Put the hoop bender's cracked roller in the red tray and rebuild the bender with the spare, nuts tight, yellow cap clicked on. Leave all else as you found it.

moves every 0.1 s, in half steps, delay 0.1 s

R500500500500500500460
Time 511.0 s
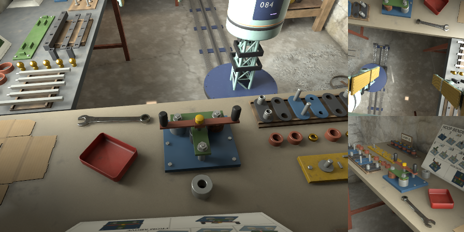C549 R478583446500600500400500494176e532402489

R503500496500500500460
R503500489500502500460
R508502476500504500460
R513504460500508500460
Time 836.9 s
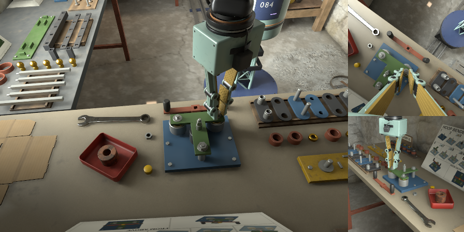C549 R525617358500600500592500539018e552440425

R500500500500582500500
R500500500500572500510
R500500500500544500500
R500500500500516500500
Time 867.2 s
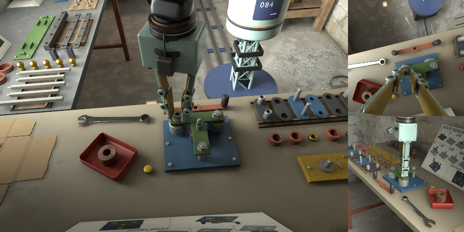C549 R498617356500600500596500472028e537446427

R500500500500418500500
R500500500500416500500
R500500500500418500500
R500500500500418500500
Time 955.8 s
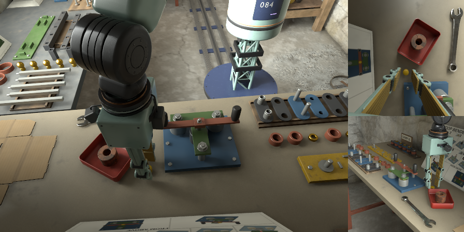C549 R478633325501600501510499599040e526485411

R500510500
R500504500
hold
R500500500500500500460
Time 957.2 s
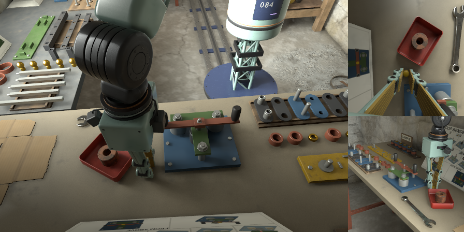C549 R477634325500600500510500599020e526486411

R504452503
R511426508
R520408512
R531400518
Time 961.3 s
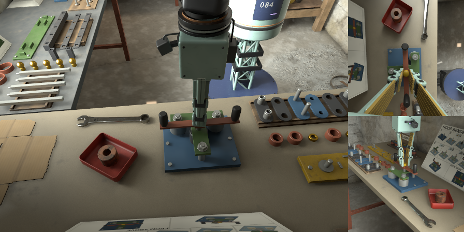C549 R512611347500600501510499599020e547444424

hold
hold
R500498500
R500502500500500500514
R500504500
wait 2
R500498500
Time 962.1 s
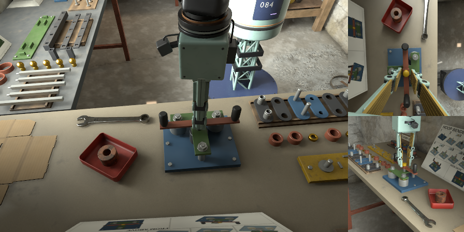C549 R512611347500600501510499599034e547444424

R500494500
R500484500
R500466500
R501446502500500500526
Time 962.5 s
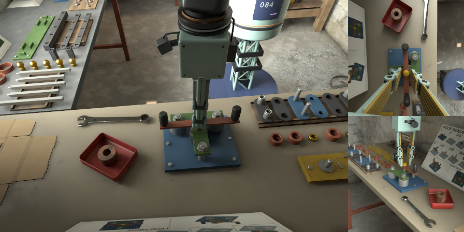C549 R512610347500600500510500599034e547443424

R500434509
R499434521
R498432544
R495428565
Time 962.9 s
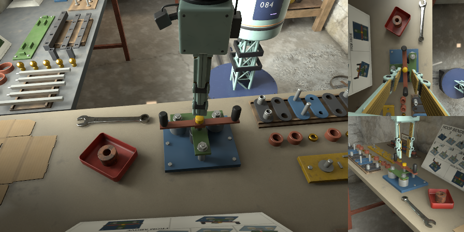C549 R512595350500600500510500599052e550431433

R496438567
R497456555
R499476534
R498486519
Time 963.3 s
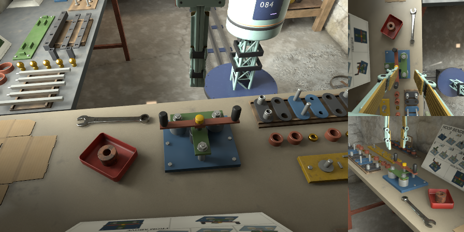C549 R511583363500600499510501599060e551420444

R499496507
hold
hold
hold
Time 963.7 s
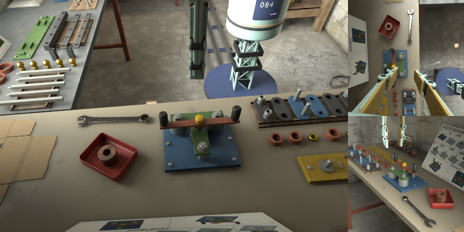C549 R511582365500600500510500599060e551420444

hold
hold
hold
hold
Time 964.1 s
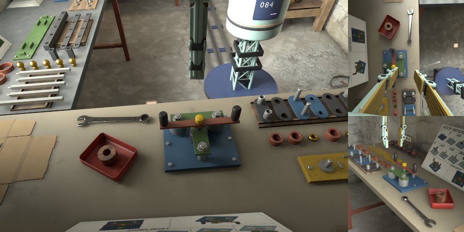C549 R511582364500600500510500599060e551421444

hold
hold
hold
hold
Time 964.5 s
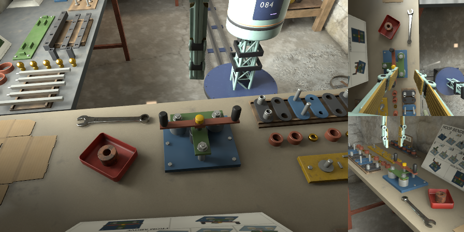C549 R511582364500600500510500599060e551421444

hold
hold
hold
hold
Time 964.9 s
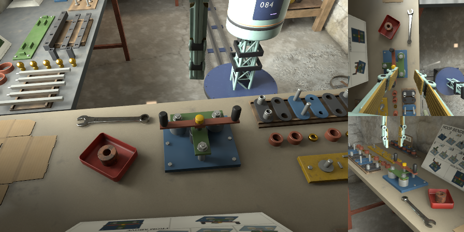C549 R511582364500600500510500599060e551421444

done
